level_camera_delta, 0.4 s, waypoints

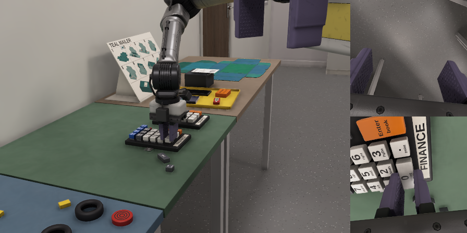R -32 404 988, -1 100 0, 92 1 -39, 17. L 115 53 441, 0 100 0, -38 0 92, 94. Camera 1207, -1 33 94, 100 4 0

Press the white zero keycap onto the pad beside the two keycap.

R500500500499500499515 L501500500
